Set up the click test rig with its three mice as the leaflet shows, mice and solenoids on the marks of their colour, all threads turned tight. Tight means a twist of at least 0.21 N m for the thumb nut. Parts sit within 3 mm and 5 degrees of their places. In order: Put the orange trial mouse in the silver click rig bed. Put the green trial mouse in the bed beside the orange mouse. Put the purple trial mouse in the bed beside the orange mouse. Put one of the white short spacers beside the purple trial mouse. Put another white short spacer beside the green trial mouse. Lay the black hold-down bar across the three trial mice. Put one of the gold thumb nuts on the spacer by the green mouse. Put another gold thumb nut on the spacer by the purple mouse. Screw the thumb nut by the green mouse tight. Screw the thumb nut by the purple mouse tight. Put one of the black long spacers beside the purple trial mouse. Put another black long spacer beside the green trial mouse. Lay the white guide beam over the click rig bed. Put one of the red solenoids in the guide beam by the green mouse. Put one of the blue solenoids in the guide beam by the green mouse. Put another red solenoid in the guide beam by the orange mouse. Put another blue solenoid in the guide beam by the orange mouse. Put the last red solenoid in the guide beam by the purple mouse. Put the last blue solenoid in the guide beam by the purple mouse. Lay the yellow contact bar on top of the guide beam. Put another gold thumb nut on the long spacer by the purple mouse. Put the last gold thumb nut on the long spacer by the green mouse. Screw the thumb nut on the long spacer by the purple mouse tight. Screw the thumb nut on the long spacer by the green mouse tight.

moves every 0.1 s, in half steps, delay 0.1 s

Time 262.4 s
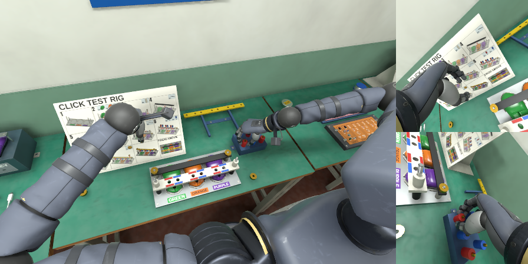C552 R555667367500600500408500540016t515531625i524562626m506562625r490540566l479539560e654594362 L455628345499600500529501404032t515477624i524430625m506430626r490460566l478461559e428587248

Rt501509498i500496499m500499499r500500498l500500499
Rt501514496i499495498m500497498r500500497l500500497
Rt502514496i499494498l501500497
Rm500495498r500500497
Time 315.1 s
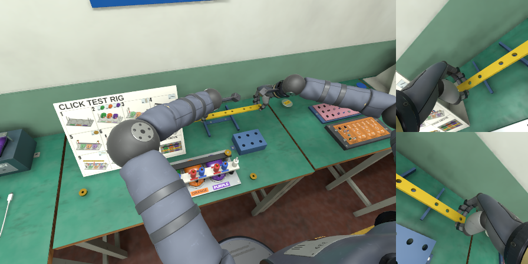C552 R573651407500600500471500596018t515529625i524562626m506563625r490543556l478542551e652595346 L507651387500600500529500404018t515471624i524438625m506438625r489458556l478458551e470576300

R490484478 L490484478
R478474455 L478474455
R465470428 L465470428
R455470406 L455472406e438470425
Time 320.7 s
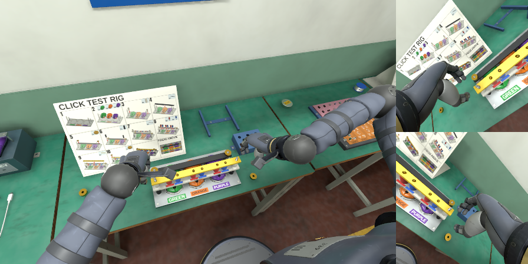C552 R553647336500600501451499587037t515521625i524573625m506573625r490543559l478541554e641591349 L454644317500600502508501400036t515479624i524428625m506428625r490459560l478461554e436600213

R545596494497464499500l500500503e579554482 L380524493498536501500r500500502l500500502
R525598495500466500500r500500502l500500502e553554484 L380528493498536501500r500500502l500500502e499496503
R512580498500474500500e530542488 L380530493501534502500r500500502e492486527
R504552500500484500500r500500502 L382532494501536502500r500500502l501500502
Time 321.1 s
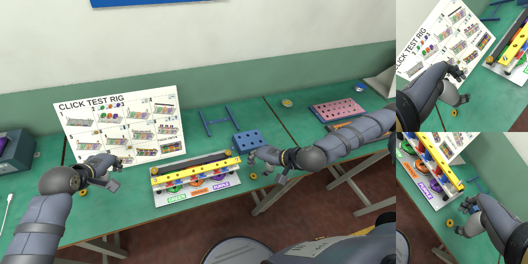C552 R562665334500600500432500573038t515520625i524573625m506573625r490541563l478540557e652600346 L432649315501600500486501401038t515480624i524427625m506427626r490459563l478461557e436600213

R501524502r500500502l501500501 L384540493499536503500r500500502
R502508499500498500500 L391552494499534503500
Rr500499501l500499501 L409562496501532502500r500501501
Rl500499501 L430570497501528502500
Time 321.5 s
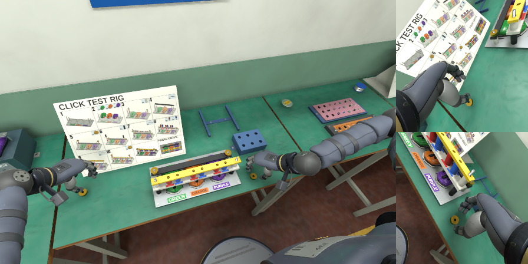C552 R562672334500600500427500568038t515520625i524573625m506573625r490541565l479540559e654604345 L407658314500600500461500408038t515480624i524427625m506427626r490459565l479461559e434596227

Re500498500 L458562498501522502500e499532569
L481544499499514503500e503532539
R500498500 L495522498499506503500
hold
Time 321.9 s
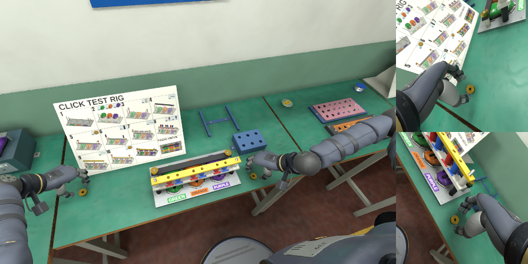C552 R562672334500600500427500568038t515520625i524573625m506573625r490540566l478539560e654603345 L397672314500600500446500416038t515480624i524427625m506427626r490460566l479461559e434602242

L501500497500500500500
hold
hold
R500520500 L500518500
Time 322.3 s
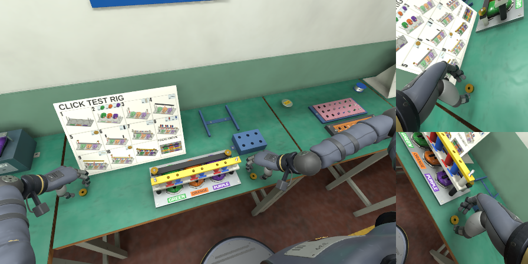C552 R562672334500600500427500568038t515520625i524573625m506573625r490540566l478539560e654603345 L397672314500600500446500416038t515480624i524427625m506427626r490460566l479461559e434602242

R500538500t500505500i500496500m500496500 L500536500t500497500i500503500m500505499
R500542500t500506500i500495500m500495500 L500542500t500496501i500504501m500505500
R498534501t500506500m500495500 L499534503i500504500m500505500e504526507
R500520500t500505500i500495500m500495500 L500520500t500496500i500505500m500504500
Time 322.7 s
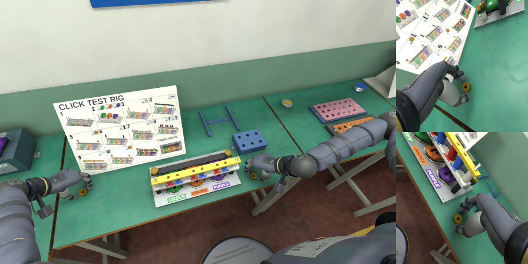C552 R562679334500600500427500568029t515525625i524570625m506569625r490540566l478539560e654609345 L397679314500600500446500416032t515477624i524430626m506431625r490460566l479461559e434606244

Rt500502500i500495500m500495500 Lt500495500i500506500m500505500
Rt501500500i500495500m500495500 Lt500495500i500505500m500505500
Ri499495500m500495500 Lt501495500i500506500m500505500
R500502500i499495500m500501500 Lt501499500i500506500m501500500
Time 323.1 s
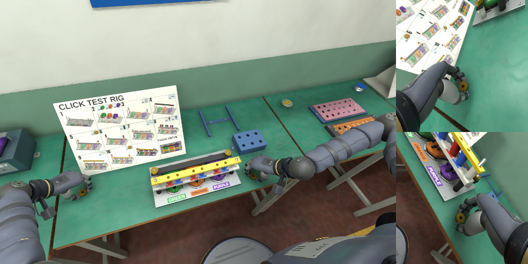C552 R562680334500600500427500568023t515526625i524564625m506564626r490540566l478539560e653609345 L397680313500600500446500416023t515474625i524436626m506436626r490460566l479461559e434607244

Rt500507499i499498500m500498499 Lt500497499i500501499m500501499
Rt501516496i499496498m500495497r500501498l501501498 Lt501489497i499504498m500505498r500500499l500500499
Rt502523493i499492497m500490496r500500497 Lt502481494i499507497m499509496r500500497l500500497
Rt502523492i499491496r500500497l501500497 Lt502476493i498510497m500511496
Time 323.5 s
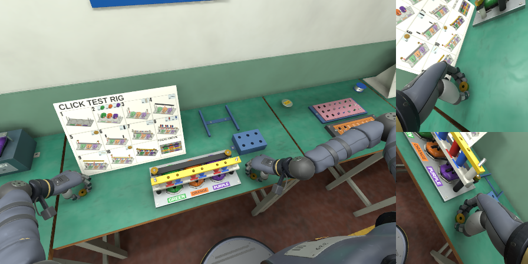C552 R562680334500600500427500568021t515527625i523563626m506563625r490540565l479539559e653609345 L397680313500600500446500416021t515474625i524438625m506437625r490460566l479461559e434607244

Rt502522493i499489497m499490496r500500497l501500497 Lr500500497
R500498500m499490496r500500497 L503496501r500500497l501499498
R500476500500498500500t502519494i498490497r500500497l500500498 L514480501t502479493l501499498
R498450501500494500500t502517495i498491497m500492497r500500497l500500498 L532458500t502482495i499509497m499510496r500500497l501499498
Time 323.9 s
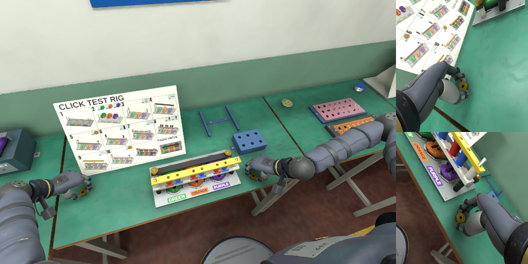C552 R562680334500600500427500568019t515529624i524563625m506563625r490540561l479540556e654609345 L397680313500600500446500416019t515471624i524438625m507437625r490460562l479460556e434607244

R498422501500488500500t501515496i498492498m500493498l500500498e512436500 L562440500t501486496i499507498m499509497r500499497l500500498
R496404500500482500500r500501497l500501498 L588432502502500499500l500500498
R487394501501480502500i499491497m500492497l500501498 L600432504t501485496r500499498l500500498
R477396504499482503500t502518495i499490497 L605436504r500499498l500499498
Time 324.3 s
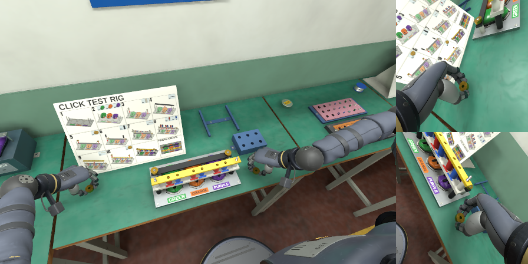C552 R561662334500600500420500560019t515529624i524564626m506563625r490540558l479540553e656594344 L412667314500600500446500416019t515472624i524438625m506437626r490459558l479460553e434600227

R463404507498482501500t502520494i499489497m500490496r499501499l500501499e487430498 L608438505t501483495i499508498m499510496
R448414508500482500500t502522493i498489497m499490496l500501499 L608438505t502481494i498509497m499510495r500499499
R433434512500482500500i498489496r500501499 L608438505501500497500t502478493i498510497m500511495
R427460513500484500500r500502499 L608438505m500511495r499499499
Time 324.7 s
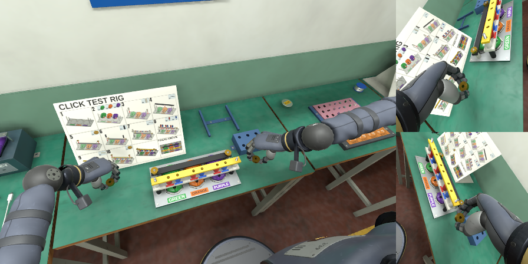C552 R554644336499600500414499550019t515529624i524563626m507563625r490541557l478541552e653583344 L432655315499600501446500416019t515472624i524438625m506437626r490459557l478459551e435599220

R438492511501488502500 L609442504r499499499
R455518509501490502500 L608450505
R478532505501492502500 L599470505t501482494i499508497m500509496
R494532501e491514505 L580490504t501480494i499509497m500510496
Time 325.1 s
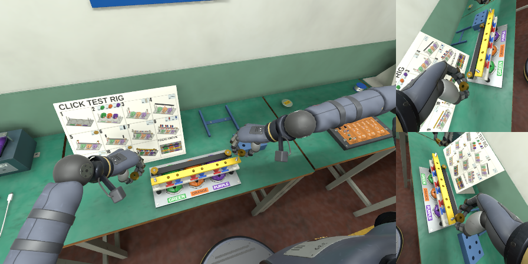C552 R540641338499600500409499541019t515529624i524563625m506562625r490543556l478542551e641582347 L455643315500600501446501416019t515472624i524438625m506437625r490458556l478459551e435599217

R499520498 L549512502t501482494i499508497m500509496
R499506498 L521526500502500499500t501485496i499506498m499508497
L504522498
hold
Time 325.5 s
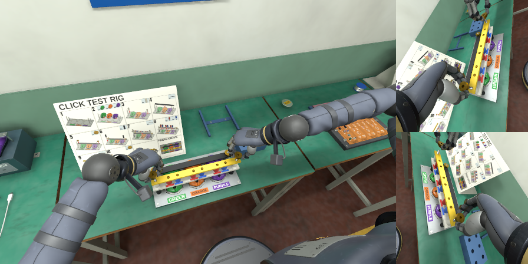C552 R539645338499600501408498539019t515529624i524563625m506562625r490543556l478542551e640584348 L467645316500600502446501416019t515472624i524438625m506437625r490458556l478459551e435599219

hold
hold
R503502501 L503500501
R503504501500498500500 L504502500499500498500
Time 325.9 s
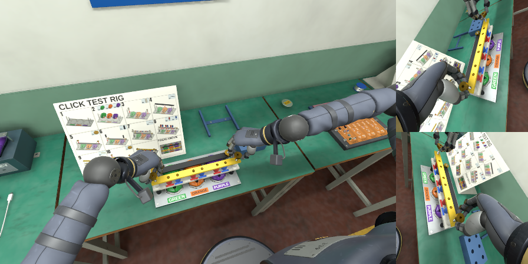C552 R539645338499600501408498540019t515529624i524563625m506562625r490543556l478542551e640584348 L467645316500600502446502416019t515472624i524438625m506437625r490458556l478459551e435599219

R502508499 L506504499
R502510499 L504508500
R502510499 L502510499
R500508500 L500510500
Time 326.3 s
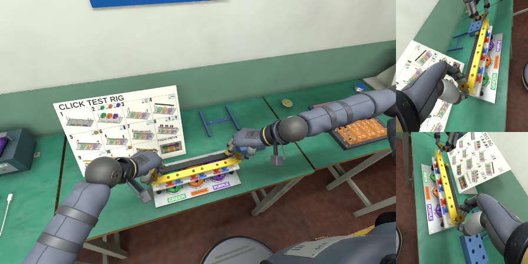C552 R540647338499600501408498539019t515529624i524563625m506562625r490543556l478542551e640585348 L468646316501600501446502416019t515472624i524438625m506437625r490458556l478459551e435599219

R500510500 L500512500
R500510500 L500512500
R500510500 L500510500
R500506500 L500506500
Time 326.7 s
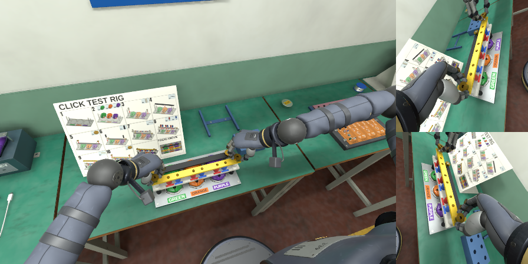C552 R540649338499600501408498539019t515529624i524563625m506562625r490543556l478542551e640586349 L468649316501600501446502416019t515472624i524438625m506437625r490458556l478459551e435599219

hold
R503502501
hold
Rt501520494m500492497 Lt501485496
Rt500509498i499495499m500496499 Lt500493498i499503499m500504498
R500500500t500499500i499500500m500499500 Lt500501500i500499500m500499500
R500500500500490500500t500498500i500501500m500501500 L500500500500510500500t500502500i500498500m500498500
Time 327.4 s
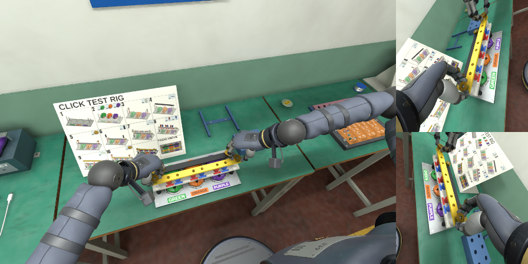C552 R540650338498600501408498539019t515529624i524564626m506563625r490543556l478542551e640587349 L468650316501600501446502416020t515472624i524438625m506437625r490458556l478459551e435599219

R501502502500476500500t500497500i500503500m500503500 L500500500500526500500t500503500i500497500m500497500
R503502501499466498500t500497500i500504500m500504500 L501502502500536500500t500503500i500496500m500496500
R500500500499462498500t500494500i500507500m500509500r500498502l500499502e508498498 L501502502500538500500t500506500i500492500m500493500r500501502l500501502e497492527
R500498500500462500500i500506500m500507500r500499504l501497503e504494498 L500500500498536501500r500501504l501503503
